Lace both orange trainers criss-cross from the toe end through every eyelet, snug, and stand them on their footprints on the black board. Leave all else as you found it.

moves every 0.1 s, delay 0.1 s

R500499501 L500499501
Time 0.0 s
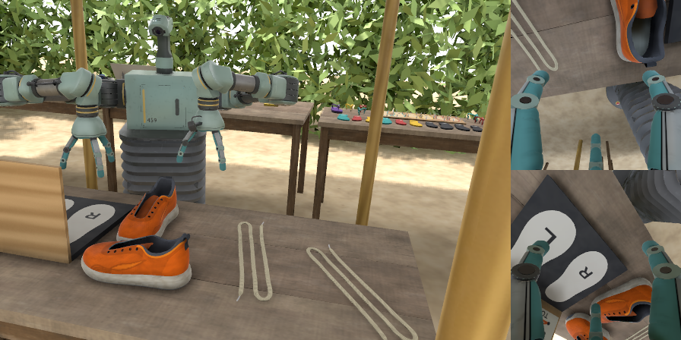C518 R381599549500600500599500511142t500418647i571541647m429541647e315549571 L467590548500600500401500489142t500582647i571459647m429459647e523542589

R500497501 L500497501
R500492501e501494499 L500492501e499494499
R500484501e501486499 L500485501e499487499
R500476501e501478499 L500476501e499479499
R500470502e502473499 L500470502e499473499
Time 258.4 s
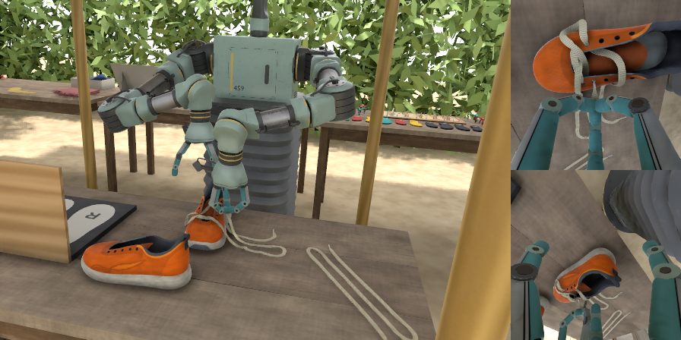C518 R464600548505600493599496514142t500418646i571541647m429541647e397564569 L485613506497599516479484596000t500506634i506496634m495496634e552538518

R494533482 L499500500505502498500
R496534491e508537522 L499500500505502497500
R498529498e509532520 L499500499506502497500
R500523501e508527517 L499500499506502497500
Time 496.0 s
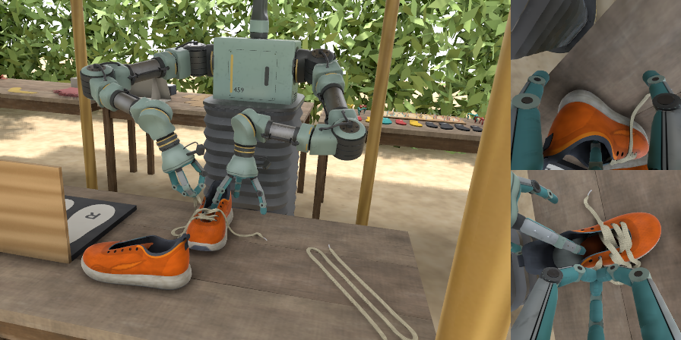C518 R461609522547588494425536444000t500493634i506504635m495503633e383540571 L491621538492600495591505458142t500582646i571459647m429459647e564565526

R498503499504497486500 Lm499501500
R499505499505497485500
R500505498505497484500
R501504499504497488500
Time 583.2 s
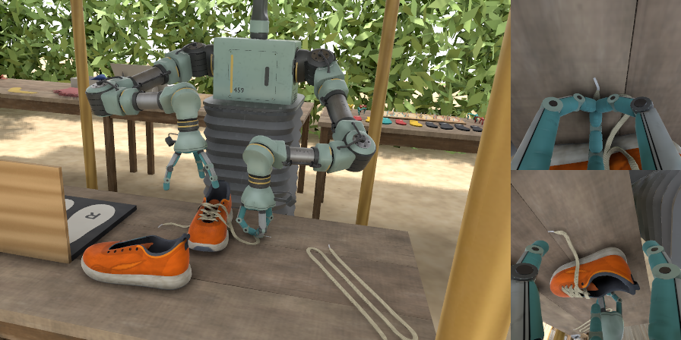C518 R459605538512599490592492538142t500418646i571541647m429541647e387552571 L505632513500600500527500404000t500507633i506497634m493496634e573575534

R504496512501503501500 L499477501501470501500
R504496512501503501500 L498482502501459501500
R504497512500503501500 L497484502501455501500
R504497512501503501500 L497485502502454501500e499489494
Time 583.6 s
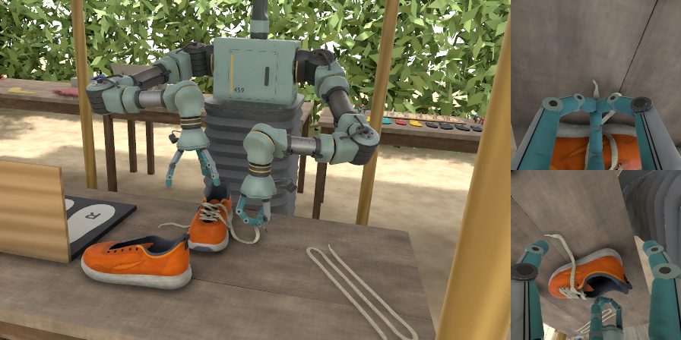C518 R460604542511599490594493534142t500418646i571541647m429541647e388551570 L505625513499600500557501418000t500507633i506497634m493496634e573569530

R504497513501503501500 L497485501502453501500
R504496512 L497485501502453501500
R504496512500503500500 L497485501502453501500
R504497512501503501500 L497486502502453501500
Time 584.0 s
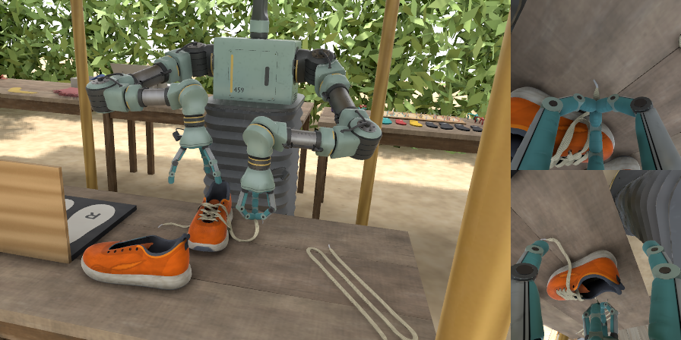C518 R462603545510599491595493531142t500418646i571541647m429541647e388549569 L503620513497600501591503459000t500507633i506497634m493496634e574565528

R504497512501503501500 L497486502502453501500
R504497512501503501500 L496485502503453501500e499487494
R504496512 L496485501503453501500e498488494
R504497513500503501500 L495485501503453501500
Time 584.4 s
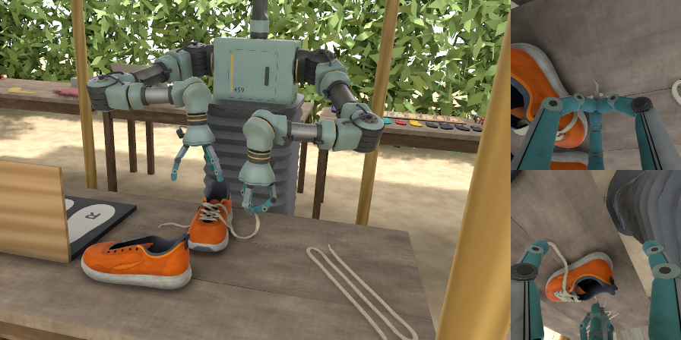C518 R463602549509599491596494528142t500418646i571541647m429541647e389548567 L502616513495600502599504513000t500507633i506497634m493496634e574559525

R504497513501503501500 L495486502503454501500
R504497512501503501500 L495486502503454500500
R504496512501503501500 L495486502504454500500
R504496512500503501500 L495486502504453500500
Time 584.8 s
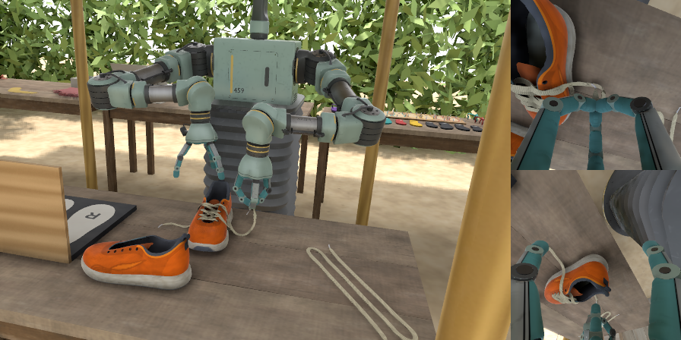C518 R464602553508599492597495524142t500418646i571541647m429541647e390546566 L500611513494600502578503562000t500507633i506497634m493495633e574554523

R504496512500503501500e504500497 L494486502504453501500e496486495
R504497512501503500500e504501497 L493487502504453500500e496489497
R504497512501503500500 L492488503505453500500e494489496
R504497513501503501500 L490491503505454500500
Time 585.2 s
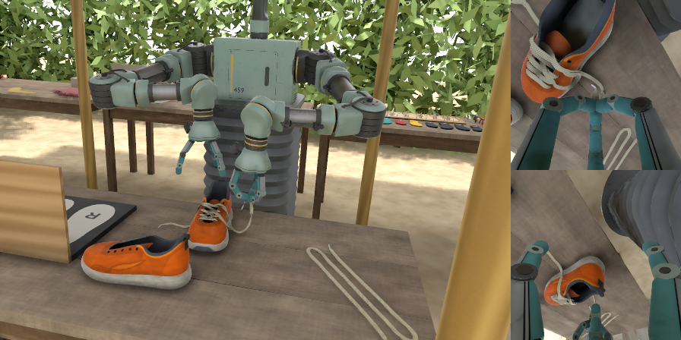C518 R465601557507599492598495521142t500418646i571541647m429541647e392545564 L498607514492600503534500594000t500507633i506497634m493495633e573548521

R503497512500503501500 L489493503504456500500
R502497509 L492496502503469500500
R501498505500501500500 L496497501501483500500
hold
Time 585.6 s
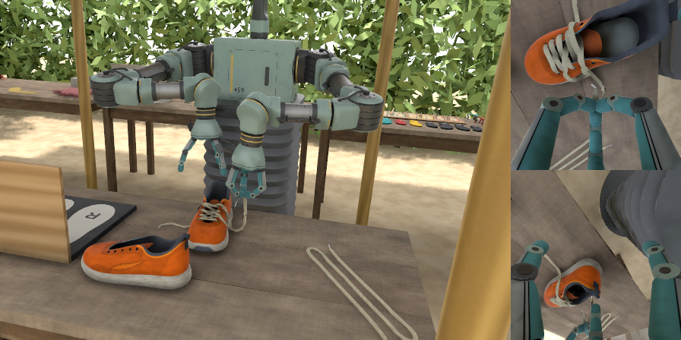C518 R466600560506600492598496518142t500418646i571541647m429541647e394544562 L495605515491599504489495599000t500507633i506497634m493495633e570544520

R501499501
hold
L500498501500502500500
L501496499500514501500
L501493496500527502500
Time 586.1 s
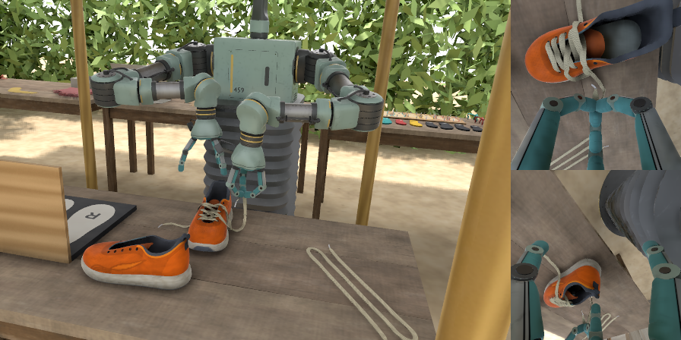C518 R466600560506600493598496518142t500418646i571541647m429541647e394543562 L495605515490599504487495599000t500507633i506497634m493495633e570544520

L501492495499537503500
L499493495499541503500e496509501
L496494496499541504500e493511501
L493496497499542504500e490513501
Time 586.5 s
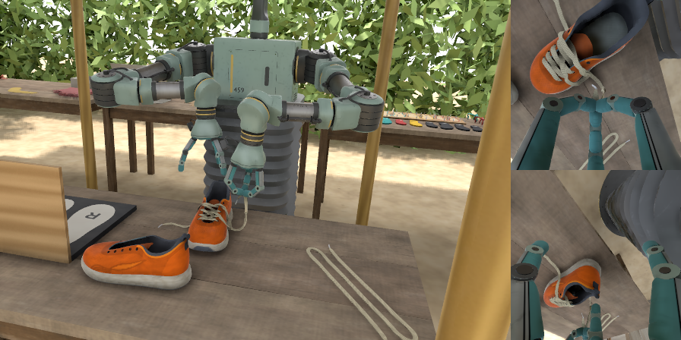C518 R466600560506600493598496518142t500418646i571541647m429541647e394543562 L495603513490599507522496597000t500507633i506497634m493495633e570545520

L491497498498541505500e488512501
L489498499498542505500e486513501
L487500501498541505500
L485501502498542506500
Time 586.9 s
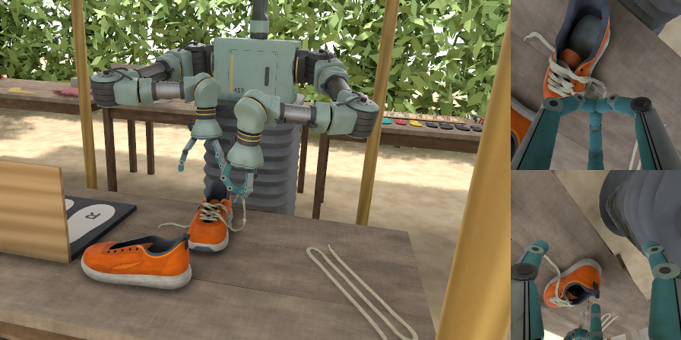C518 R466600560506600493598496518142t500418646i571541647m429541647e394543562 L492603512489599511565499576000t500507633i506497634m493495633e567549521

L482503504498541506500
L482503505498539506500
L487502505498528504500
L493500503499515503500
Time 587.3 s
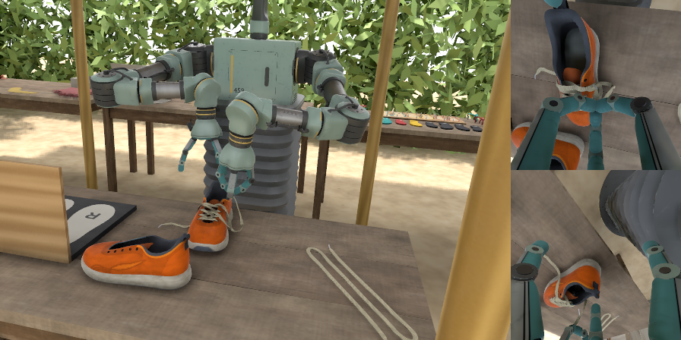C518 R466600560506600493598496518142t500418646i571541647m429541647e394543562 L486604513488598515593506537000t500507633i506497634m493495633e561553521

hold
hold
hold
L498499502
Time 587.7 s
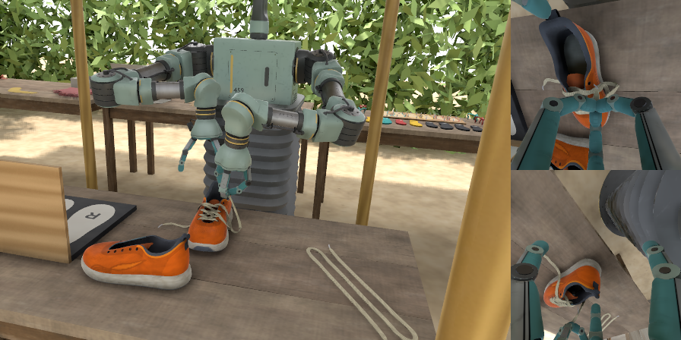C518 R466600560506600493598496518142t500418646i571541647m429541647e394543562 L484604513488598516597508524000t500507633i506497634m493495633e559554521

L496499503
hold
L498498502
hold
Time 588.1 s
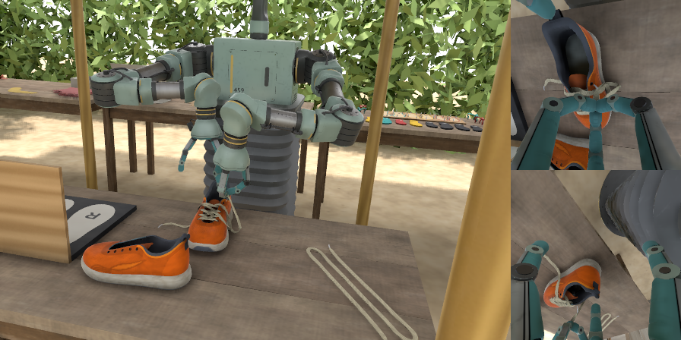C518 R466600560506600493598496518142t500418646i571541647m429541647e394543562 L483604514488598516597508524000t500507633i506497634m493495633e559554521

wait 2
L499500501
L498501501
L498502501
L498502502
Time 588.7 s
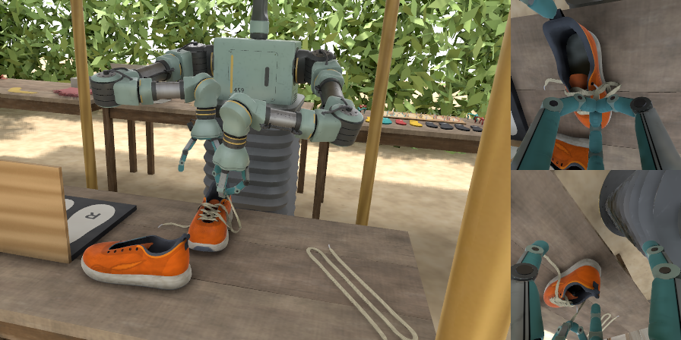C518 R466600560506600493598496518142t500418646i571541647m429541647e394543562 L483604514488598516597508524000t500507633i506497634m493495633e558554521

L498502502
L498502502
L498502502
L499502502
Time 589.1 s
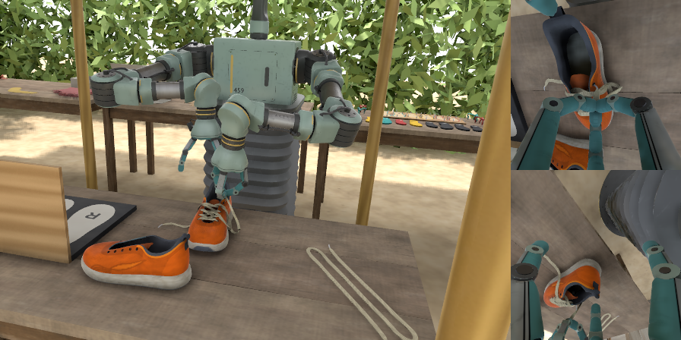C518 R466600560506600493598496518142t500418646i571541647m429541647e394543562 L482605514488598516597508524000t500507633i506497634m493495633e557555522

L499501502
L500500502
hold
hold
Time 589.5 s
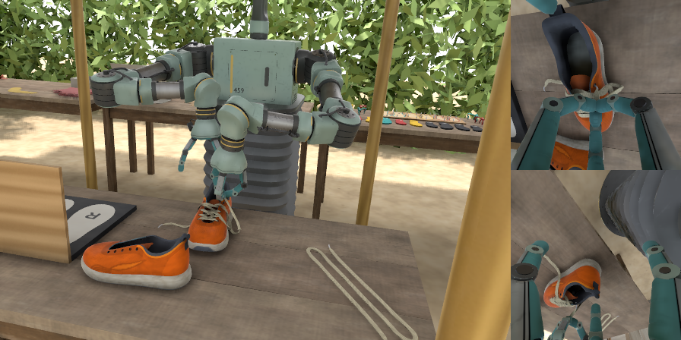C518 R466600560506600493598496518142t500418646i571541647m429541647e394543562 L481606514488598516597508524000t500507633i506497634m493495633e557556522

R498505485500501500500 L501499501500500502500
R495511468500503500500 L502499501499500504500e506511505
R492516454500504500500 L503499501499500506500e510514506
R492518453500504500500 L503499501498500507500
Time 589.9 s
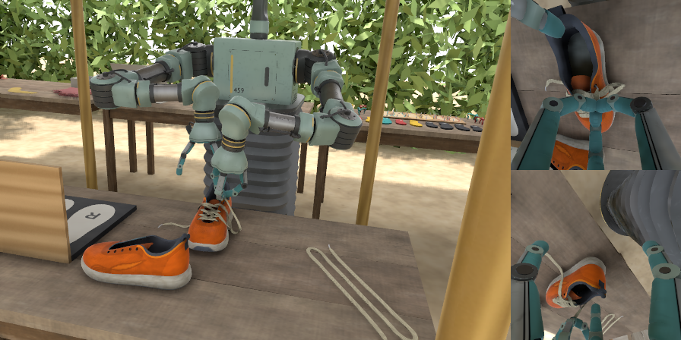C518 R465602554506600493599496516142t500418646i571541647m429541647e393545563 L482606514485598515596511524000t500507633i506497634m493495633e558557522

R494523467 L504500502498500510500
R497527483 L504500503497501512500
R499525496e502525509 L505501503497501515500
R501519501e502521508 L505501504497501517500
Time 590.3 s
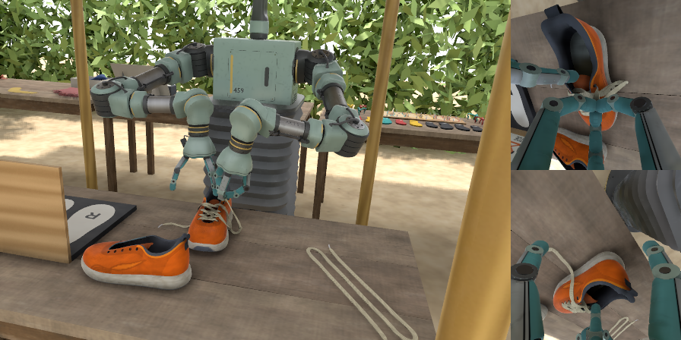C518 R463611543505600493599495513142t500418646i571541647m429541647e392551566 L482607515474596513595523523000t500507633i506497634m493495633e563562525

R501514502 L505501503497500518500
R501512501 L505502503496500519500
R501512501 L505502502496500519500
R500512501 L506502502496500518500
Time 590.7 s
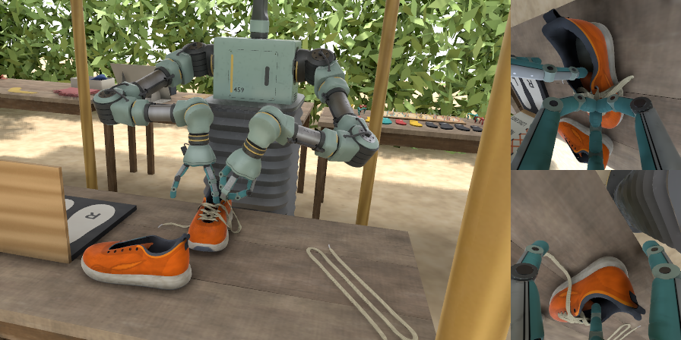C518 R463616543505600493599496514142t500418646i571541647m430541647e393557568 L483607515454588510588543522000t500507633i506497634m493495633e573571531

R500509500 L505501502496500517500
R500506500m498500499 L503501502497500515500
R500503500 L502502502497500515500
R500502500m497500499 L502502502497501514500
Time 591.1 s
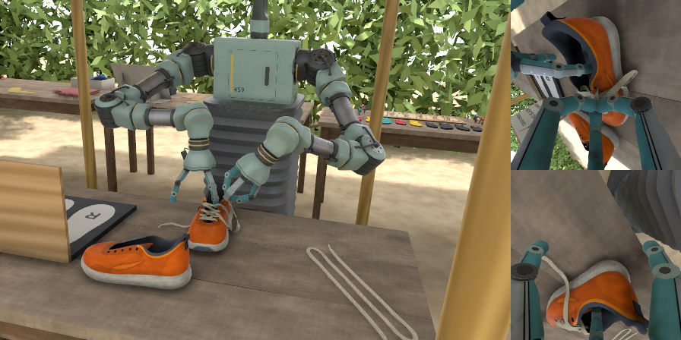C518 R463619543506600493599495514142t500418646i571541647m431541647e393560569 L484608516438578507578560520000t500507633i506497634m493495633e581580540

Rm496500499 L502502502497501514500
L502502502497500514500
R500500501500501500500m496499499 L501502502497500514500
L501503502497500513500
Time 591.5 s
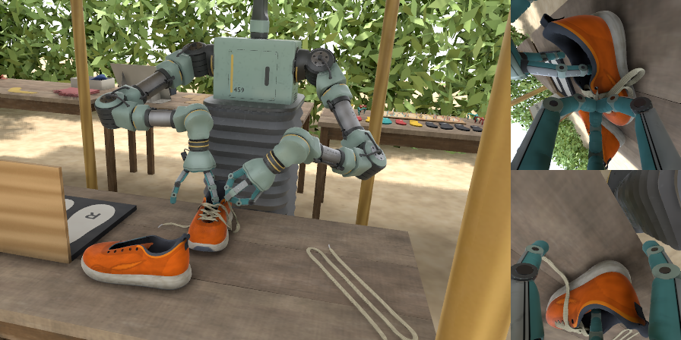C518 R463620543506600492599495514142t500418646i571541647m428542647e393561569 L484609516426567506567572517000t500507633i506497634m493495633e585586547

L500502503498500510500e500515517
Rm499499500 L498502503
Rm500499500
Rm501498500
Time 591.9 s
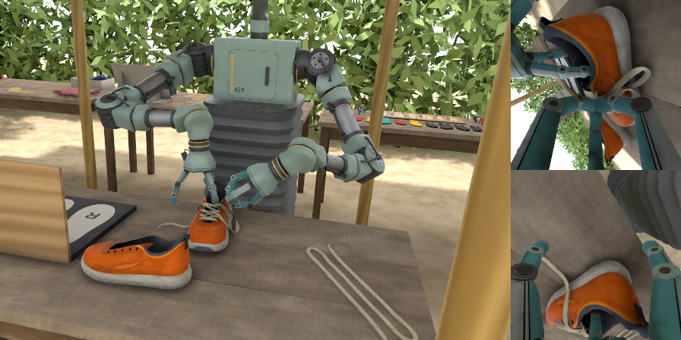C518 R463620543506600492599495513142t500418646i571541647m427542646e393561570 L484610516419559505559579516000t500507633i506497634m493495633e587591554

L500499501
Rm501498500
hold
Rm502498501
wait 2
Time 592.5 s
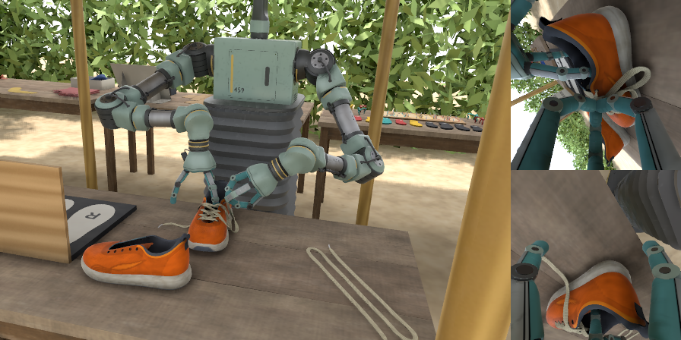C518 R463620543506600492599495513142t500418646i571541647m427541645e393561569 L484610516419559505559579516000t500507633i506497634m493495633e587592554

R499500501m503498502
hold
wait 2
Rm503498502 L499500502
L498501503
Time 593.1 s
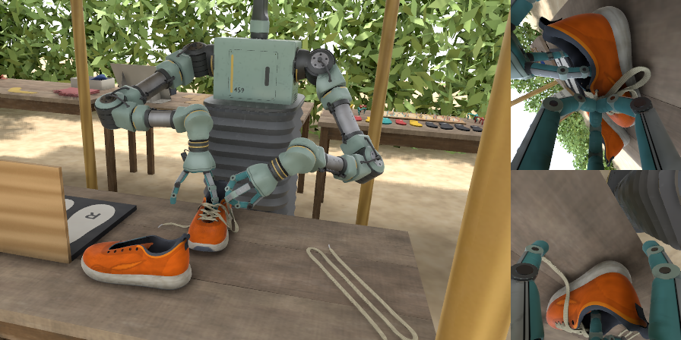C518 R463620543506600492599495513142t500418646i571541647m428542646e393561570 L484610516419559505559579516000t500507633i506497634m493495633e587592554

Rm503497502 L497502503
L497502503
Rm503497501 L497502503
L497502504
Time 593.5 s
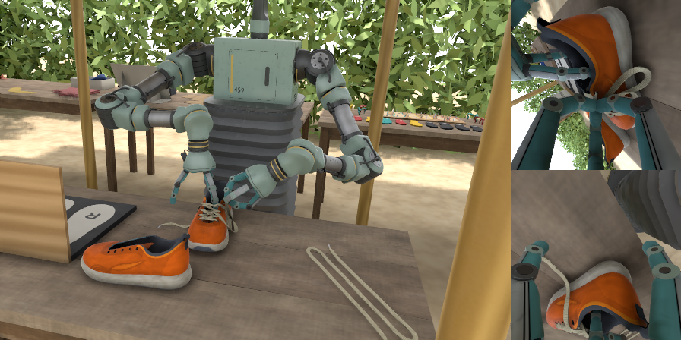C518 R463620543506600492599495513142t500418646i571541647m428542647e393561570 L483611517419559505559579516000t500507633i506497634m493495633e586592555

Rm503497501 L497502504
Rm503497501 L498502503
hold
R500498502 L499500502
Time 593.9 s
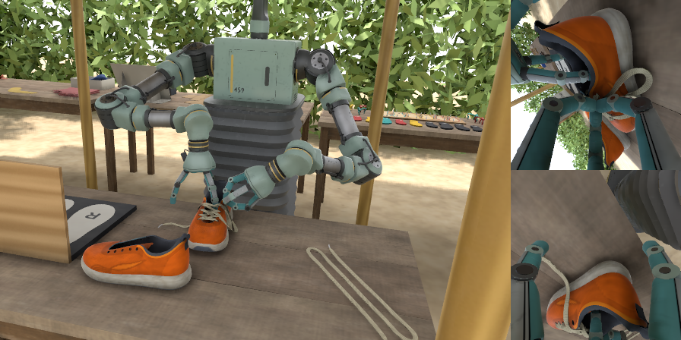C518 R463620543506600492599495513142t500418646i571541647m429541646e393561570 L483612518419559505559579516000t500507633i506497634m493495633e586593555

R500494502
R500490502
R499486501 L500499501
R500485501
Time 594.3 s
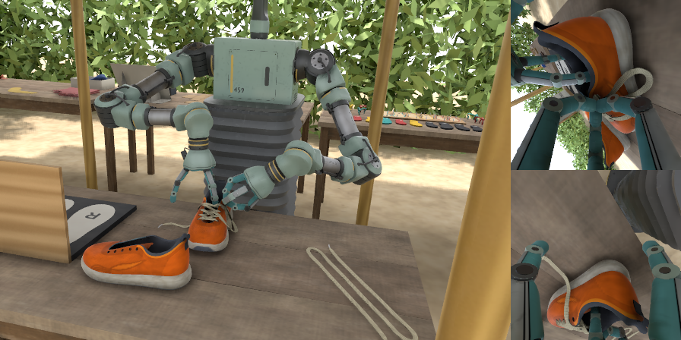C518 R463619543506600492599495513142t500418646i571541647m429540647e393560569 L482612518419559505559579516000t500507633i506497634m493495633e585593556

R500485501
R500485501m502500501 L500499501
R500485501m501500501
R500484501m499502500 L499500501
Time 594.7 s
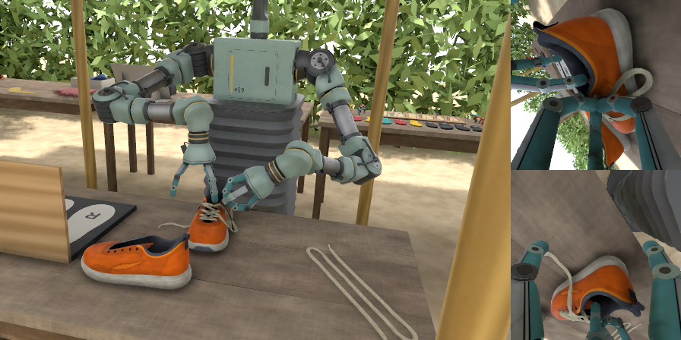C518 R463614543506600492599495513142t500418646i571541647m431539647e393556568 L482612518419559505559579516000t500507633i506497634m493495633e585593556

R500479501m498502499
R501475504
R503474517500498500500e499482494
R506478533500497500500e500485495
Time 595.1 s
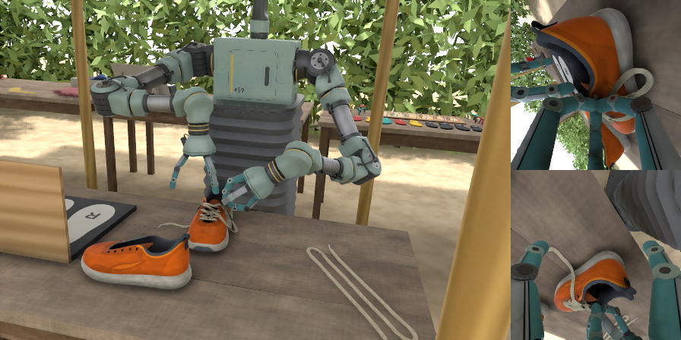C518 R463607543506600492599495513142t500418646i571541647m430541647e392551566 L482612518419559505559579516000t500507633i506497634m493495633e585594556

R508481545500496500500e503489495
R509483547500496500500
R506488534
R503494519
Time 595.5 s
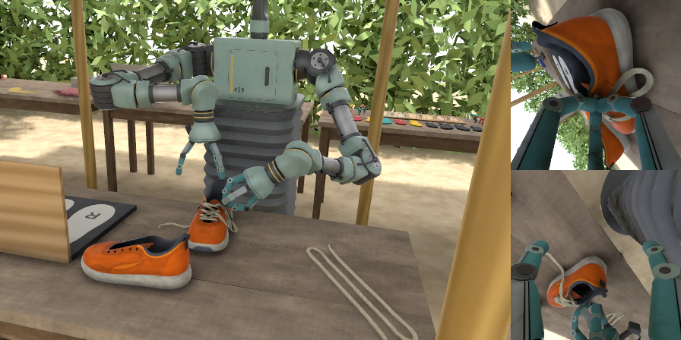C518 R466601557506600492598495517142t500418646i571541647m429541647e392546564 L482612518419559505559579516000t500507633i506497634m493495633e585593556

L500499501
hold
hold
hold
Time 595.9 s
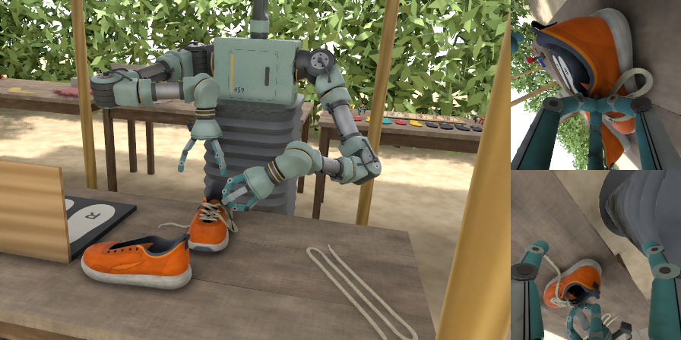C518 R466600560506600493598495518142t500418646i571541647m429541647e393544563 L482612518419559505559579516000t500507633i506497634m493495633e585594556

hold
R501498501
R502498501
hold
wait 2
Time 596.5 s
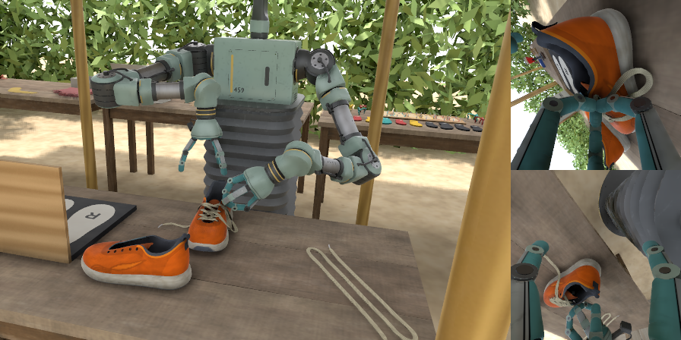C518 R467600560506600493598495518142t500418646i571541647m429541647e394544562 L482612518419559505559579516000t500507633i506497634m493495633e585594556

L501495499499504493500
L501491497499507487500
L500489496499510482500
L498490497499510481500
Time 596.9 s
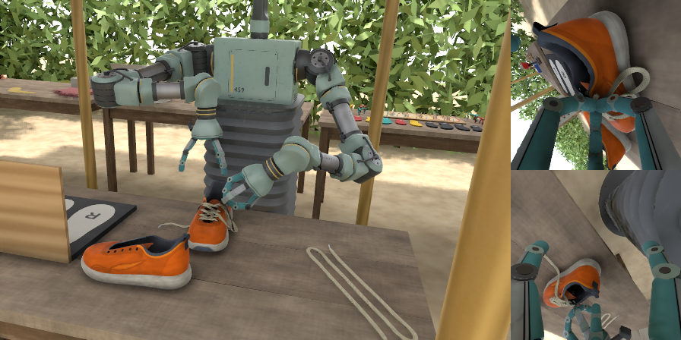C518 R467600560506600493598495518142t500418646i571541647m429541647e394544562 L483611517425565508566574512000t500507633i506497634m493495633e585591552

L496492498499510481500
L496492498498510481500
L496493498499509482500
L496493499499509484500
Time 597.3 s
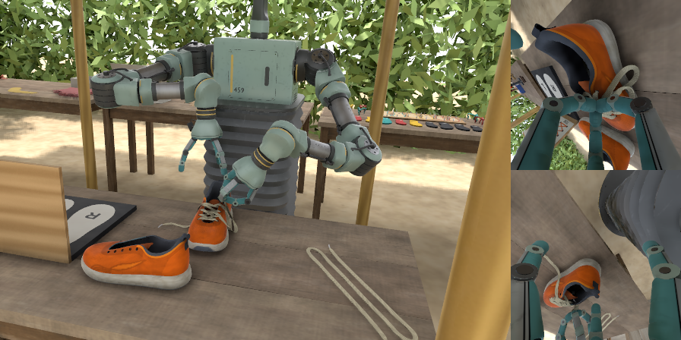C518 R467600560506600493598495518142t500418646i571541647m429541647e394544562 L482609516442580514581558502000t500507633i506497634m493495633e578580539

L496494499499508485500
L496495499499507486500
L498496499499505490500
L499497500
